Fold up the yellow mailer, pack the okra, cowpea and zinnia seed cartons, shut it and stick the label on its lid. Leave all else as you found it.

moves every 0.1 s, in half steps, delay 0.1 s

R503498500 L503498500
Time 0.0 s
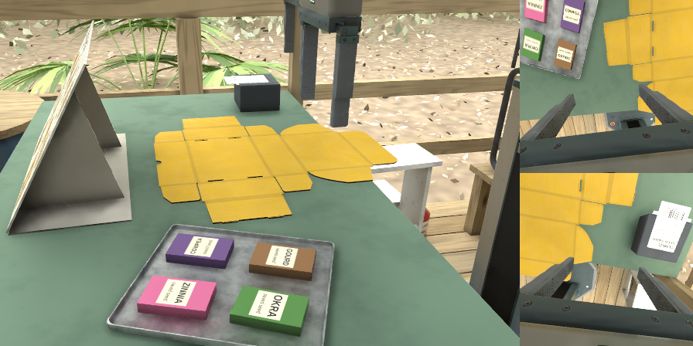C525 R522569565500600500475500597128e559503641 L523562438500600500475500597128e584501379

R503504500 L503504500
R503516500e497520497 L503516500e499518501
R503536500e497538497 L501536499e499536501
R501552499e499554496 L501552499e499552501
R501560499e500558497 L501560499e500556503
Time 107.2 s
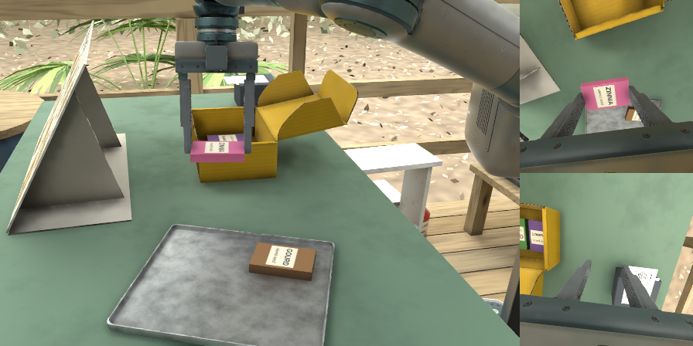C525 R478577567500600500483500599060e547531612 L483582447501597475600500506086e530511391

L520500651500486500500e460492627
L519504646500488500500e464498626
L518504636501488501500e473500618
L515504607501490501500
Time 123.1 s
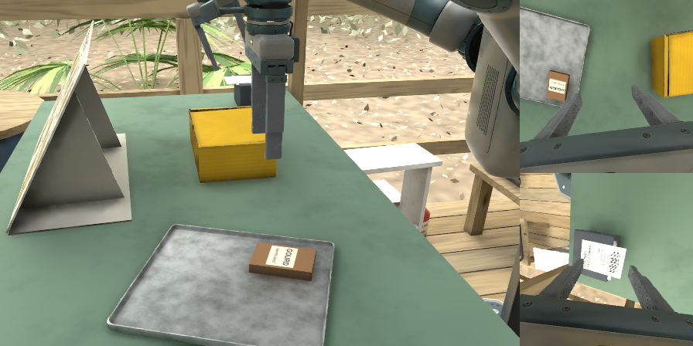C525 R482579593534594507408534482090e544521601 L502577439500600500481500598100e552501370

R527560505
R538558508e524516549
R537546507499502501500
R523520504
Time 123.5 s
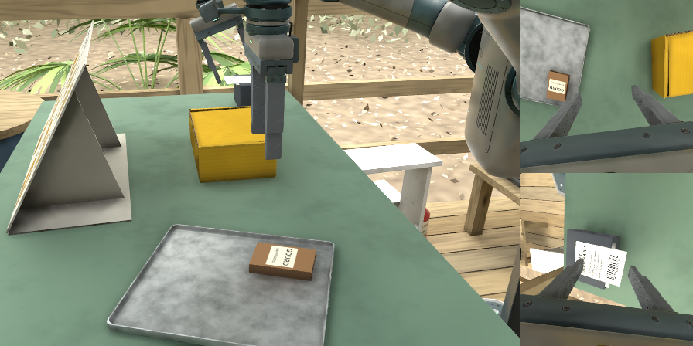C525 R485589593534594507408535482090e546525607 L502577439500600500481500598100e552501370

R511496500
R506478500
R506470500
R500472500
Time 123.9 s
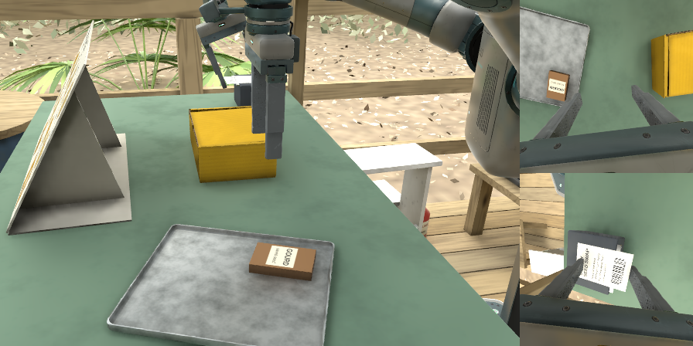C525 R487591594534594506408534483090e548525611 L502577439500600500481500598100e552501370

R494476497500500500482
R489480497
R489484497501500499469
R485490498
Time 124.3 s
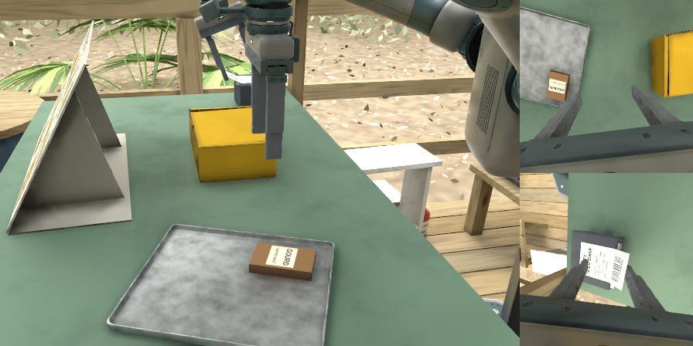C525 R486586593534594506408534483072e547523609 L502577439500600500481500598100e552501370

R483498497500500500471
R493502498
R501502499
R507500502
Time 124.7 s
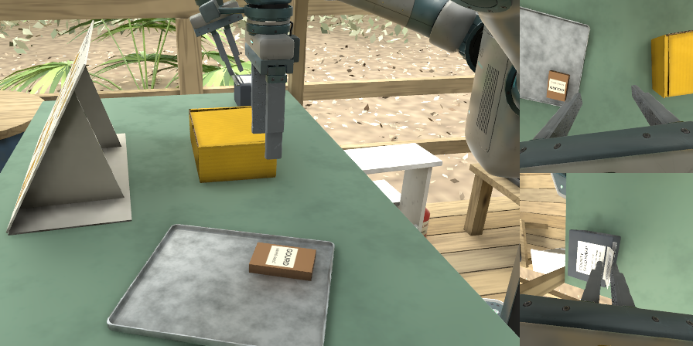C525 R483586593534594506408534483016e545524605 L502577439500600500481500598100e552501370

R506498500500500500484
hold
R503498500500500500500
hold
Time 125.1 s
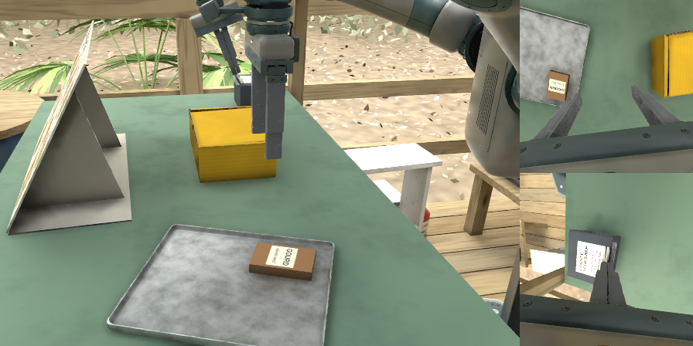C525 R484586593534594506408534482000e545524606 L502577439500600500481500598100e552501370

hold
hold
hold
R506492500
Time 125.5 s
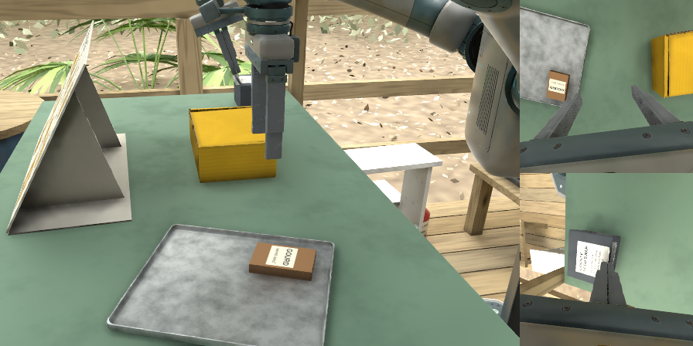C525 R484586593533594506408534482000e545524606 L502577439500600500481500598100e552501370

R506480500
R507460499
R507442496e498474477
R508424485e497464470
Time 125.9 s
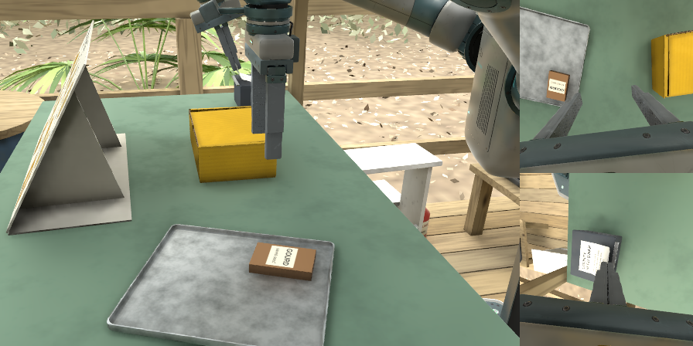C525 R484582593534594506408534482000e545523606 L502577439500600500481500598100e552501370

R509414472500498500500e496452460
R512418454e499448455
R515430434e500452456
R517454413501500501500e500464462
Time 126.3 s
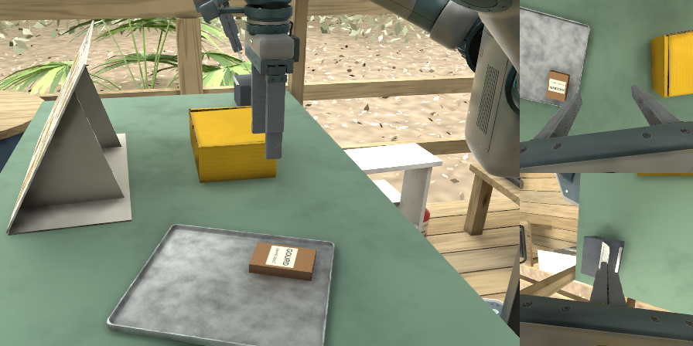C525 R485568587533594506408534482000e546514601 L502577439500600500481500598100e552501370

R519476397500500503500e497476467
R522494389e495484469
R524500385e493490466
R524502382497500503500e490488463
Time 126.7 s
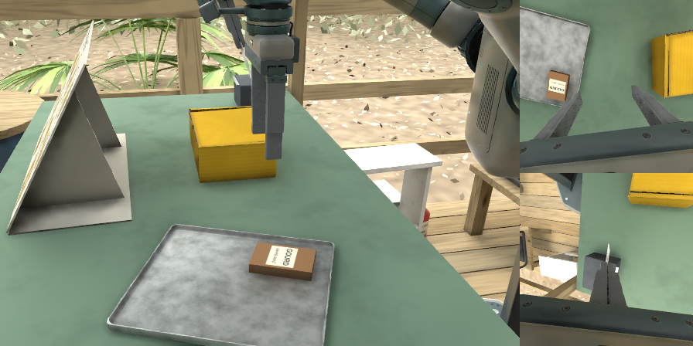C525 R488564570532594507407533482000e547508596 L502577439500600500481500598100e552501370

R523502383498500504500
R523502383
R523502383498500504500e485492449
R523502383e485492443
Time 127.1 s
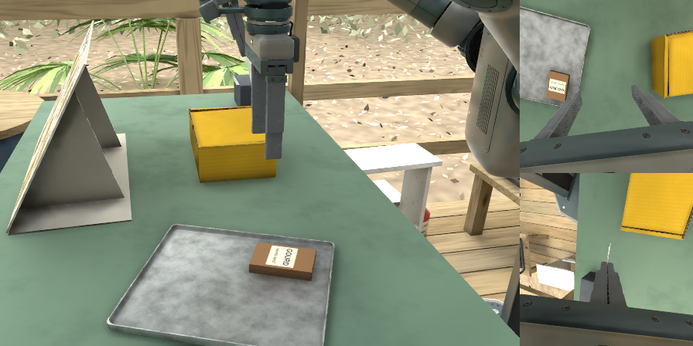C525 R492565550530595507407531482000e545506589 L502577439500600500481500598100e552501370

R521500385497500503500e485492440
R523500383497500503500e484496436
R523502383e487496433
R524502385498500504500e487496430
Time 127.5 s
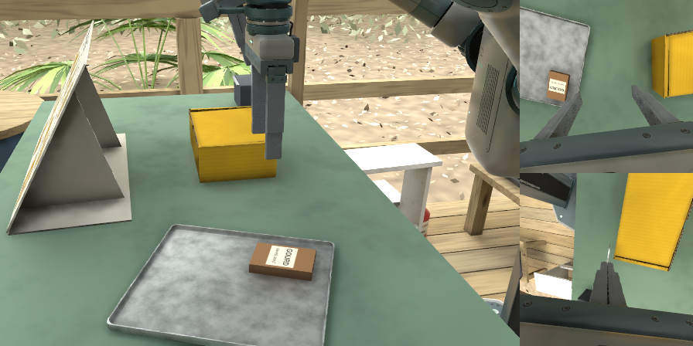C525 R495565529528596506406529481000e543503579 L502577439500600500481500598100e551501370

R522502386e488498426
R522502389498500504500e488502426
R521502396e490506427
R517500419e494504440
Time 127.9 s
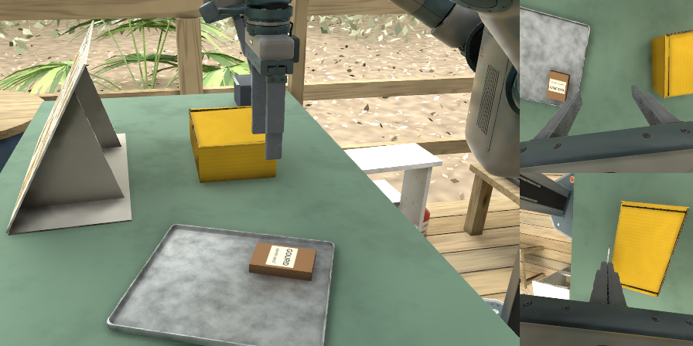C525 R498566509526596506406527481000e541502567 L502577439500600500481500598100e551501370

R512500445499500501500
R507500472
hold
hold
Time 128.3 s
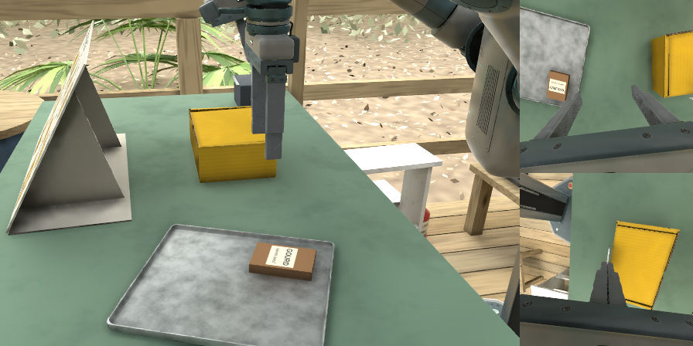C525 R500566499526596506405526481000e540502559 L502577439500600500481500598100e551501371

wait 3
R503498503
R503496506
hold
hold
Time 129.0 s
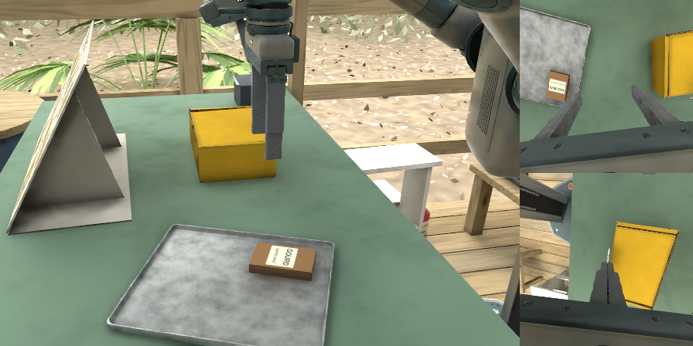C525 R500566499526596506405526481000e540502559 L502577439500600500481500598100e551501371

hold
hold
R492494497499502501500
R482494495
R473504492
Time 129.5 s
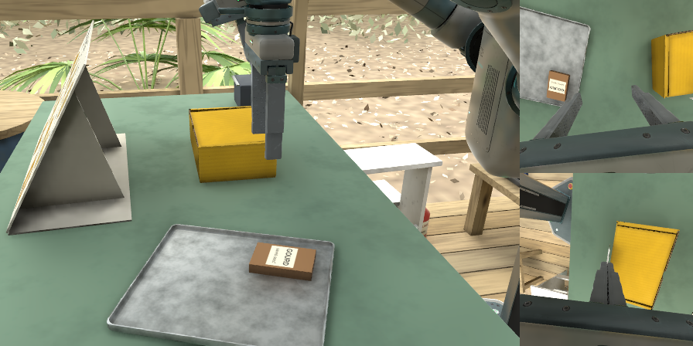C525 R499566500526597505405526481000e540502559 L502577439500600500481500598100e551501370

R470518495
R461524493
R449526493
R445532491
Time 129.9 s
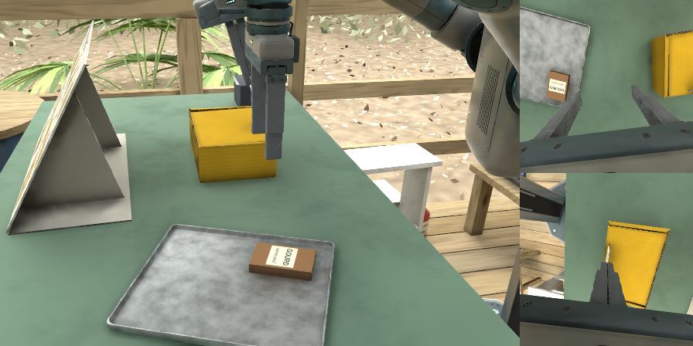C525 R494568498526597505405526481000e538506554 L502577439500600500481500598100e551501370

R451540491e482550443
R458548493e485548449
R463552493
R470550495
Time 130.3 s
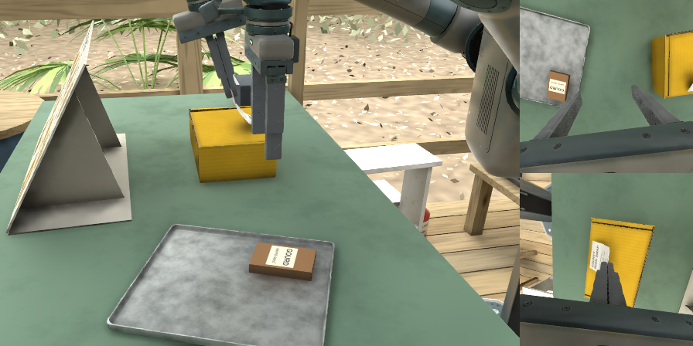C525 R485575496526596505405526482000e535514545 L502577439500600500481500598100e551501371

R477548496
R486538500
R492528500
R497516500
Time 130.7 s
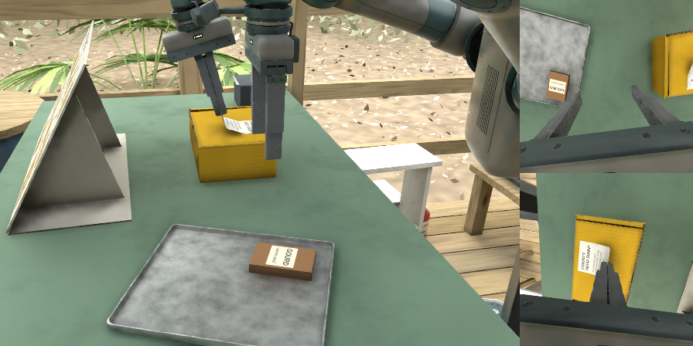C525 R480583495526596505405526481000e533521541 L502577439500600500481500598100e551501371

hold
hold
R503498503
hold
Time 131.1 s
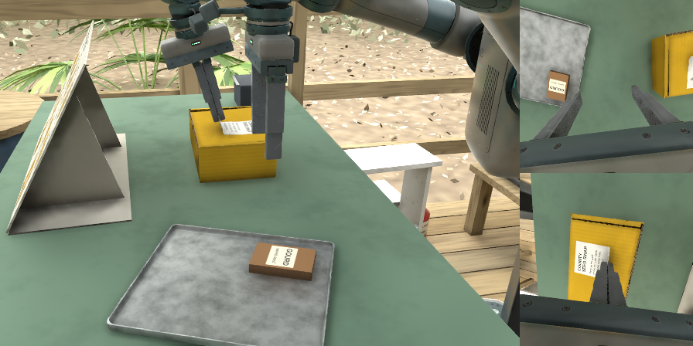C525 R479586495525597505405526481000e532523540 L502577439500600500481500598100e551501371

R503498503500500503500
R505506506498500513500
R508514506496500525535e509456574
R514516509493500537500e516438600
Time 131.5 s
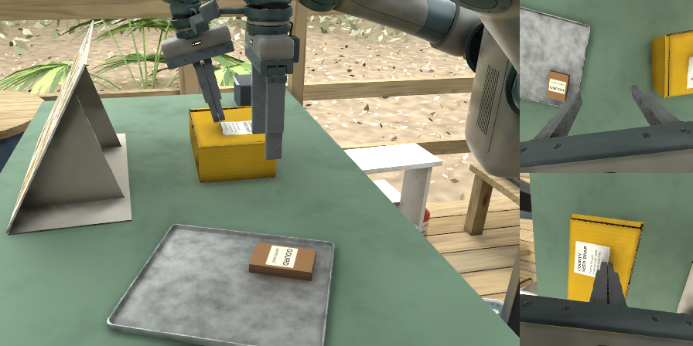C525 R479586495523597505405524481000e533522542 L502577439500600500481500598100e551501371

R521516508491500541540e523434601
R518510505490500539536e525444586
R508504500490500534540e522458559
R499506499492500524528
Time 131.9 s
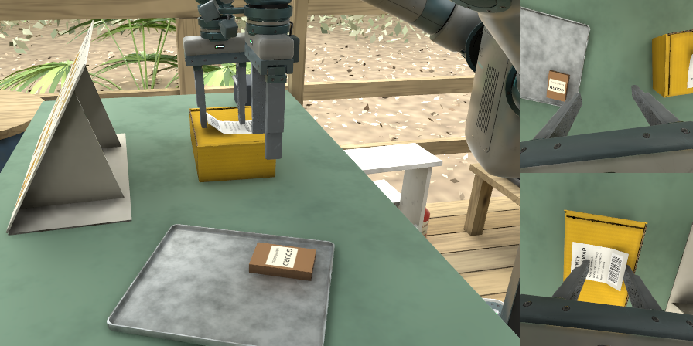C525 R481589496501600501402501481072e536510559 L502577439500600500481500598100e551501371

R493512498497500514514
R494514500498500507500
hold
R503500503
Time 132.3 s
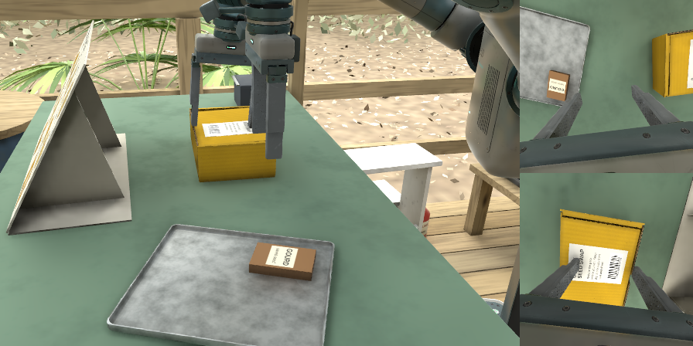C525 R481589496490600498402490481106e538507563 L502577439500600500481500598100e551501370

R508478503500500503494
R489474500498500504500
R462482494498500507468e494508479
R459512491e485524475
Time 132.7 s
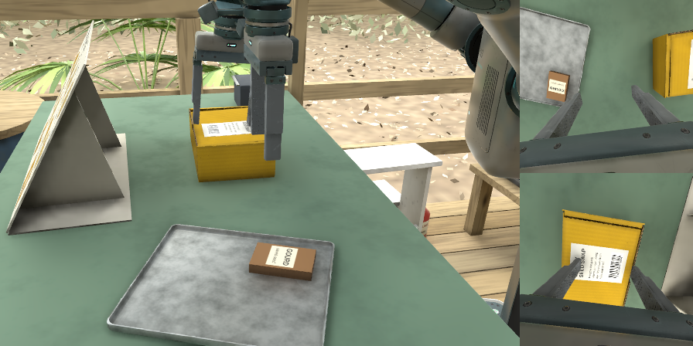C525 R480587496490600498402490481100e539506564 L501577439500600500481500598100e551501371

R476540495e486528485
R494540500
hold
R507502504
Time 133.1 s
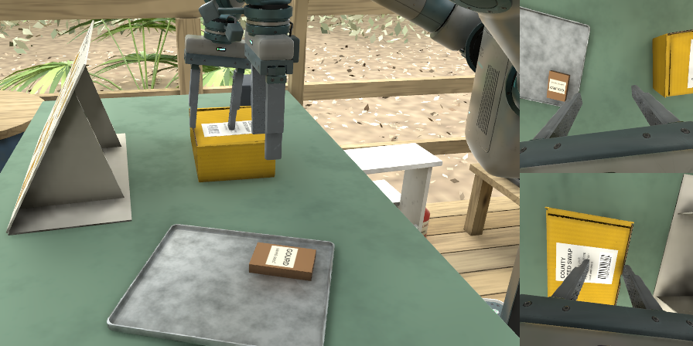C525 R475590495489599498403488481067e537509561 L502577439500600500481500598100e551501370

R510480505
R490478501500500506497
R465486495498500510465
R461512493e491520481
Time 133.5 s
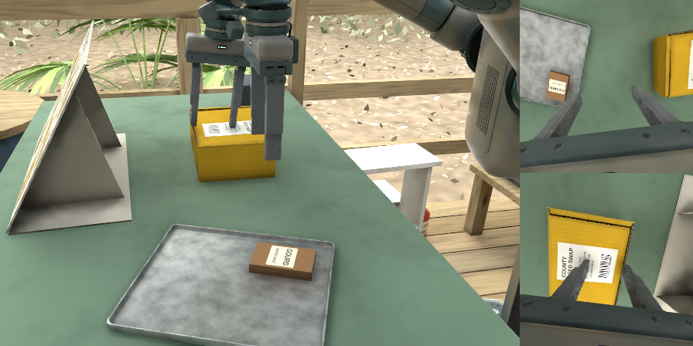C525 R475588495488599498403488481064e538508561 L501577439500600500481500598100e551501371

R477538496
R496536501
hold
R503518503499500501500
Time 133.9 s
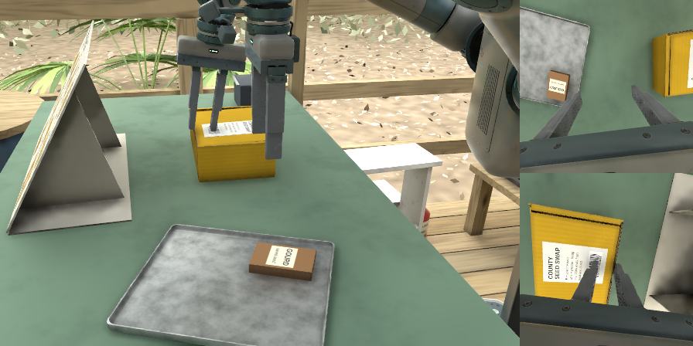C525 R470590494485599497403485481032e536511559 L502577439500600500481500598100e551501371

hold
hold
hold
R503504503
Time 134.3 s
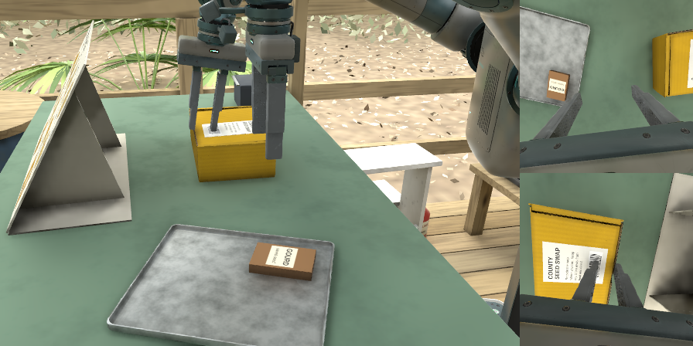C525 R470590494485599496403484481032e536511560 L502577439500600500481500598100e551501371

R503486503
R505456509
R506426519500500503512e517466509
R514420544e522458532
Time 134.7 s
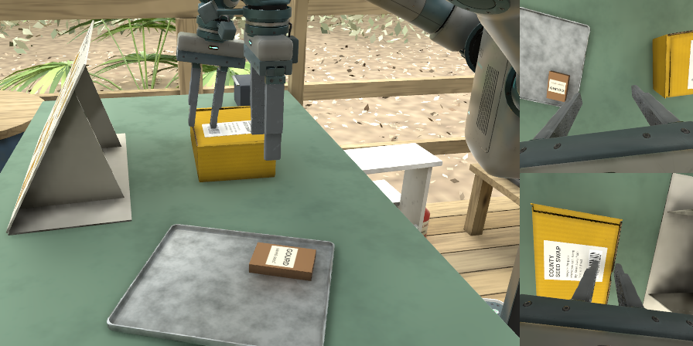C525 R470587494485599497403485481037e537510560 L501577439500600500481500598100e551501371

R519438570500500500513e524464555
R522466600e524476584
R523482618500500500513e526484601 L500500503
R525490627500500500500e530490609
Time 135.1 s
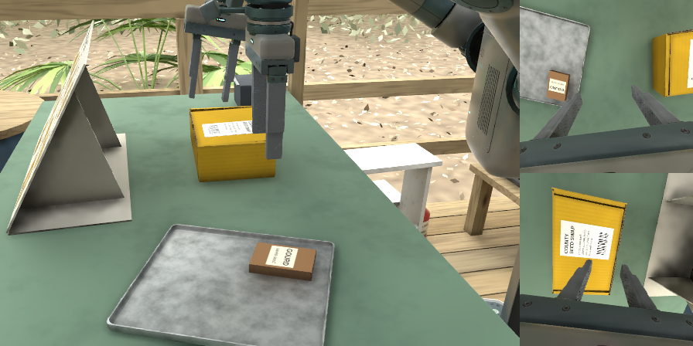C525 R473577507484599497403484481069e541503569 L502577439500600500481500598100e552501371

R527492628500500500514e534494607
R527492628e536500603
R527492628501500499511e540502599
R527492625e541506593
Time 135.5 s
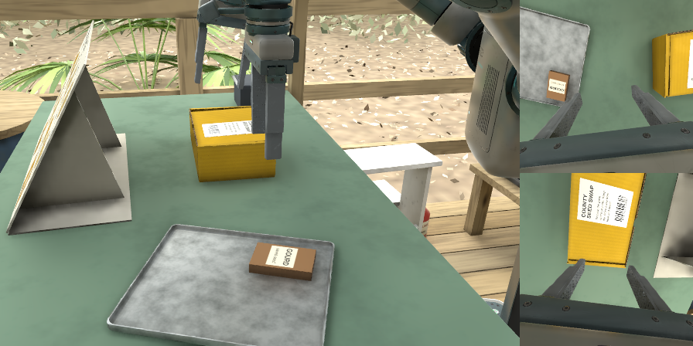C525 R477576529484599497403483481095e548501588 L502577439500600500481500598100e551501370

R526494616501500499505e541508585
R519494591e532510566
R515496563e521508543
R510498534e511504520
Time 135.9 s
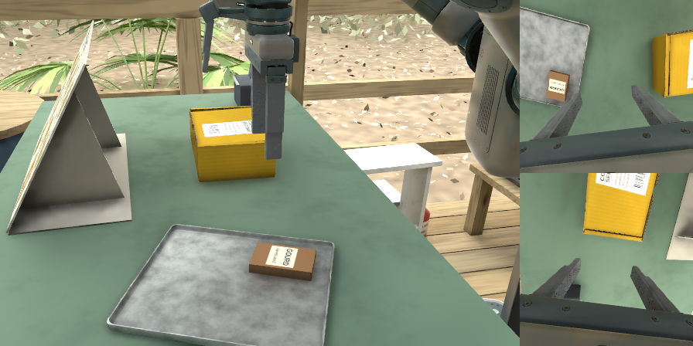C525 R481575547484599497403484481100e555501604 L502577439500600500481500598100e551501370

hold
hold
R501498501
hold
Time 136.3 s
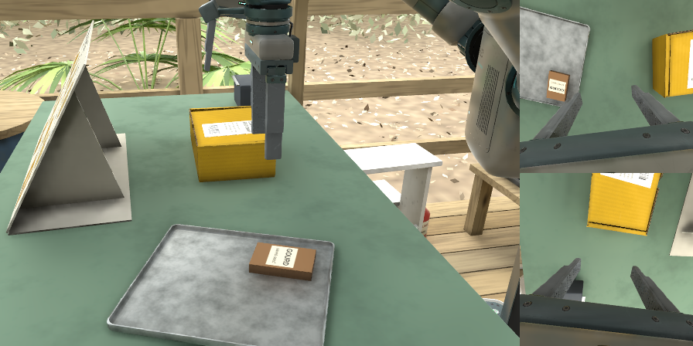C525 R482575550484599497403484481100e557501607 L502577439500600500481500598100e551501370

hold
hold
hold
hold
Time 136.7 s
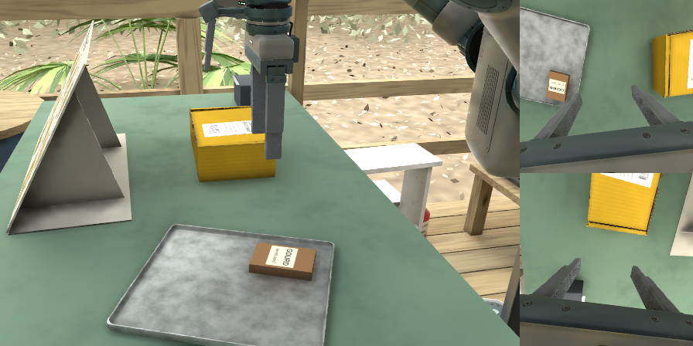C525 R481575550484599497403484481100e557501607 L502577439500600500481500598100e551501370

hold
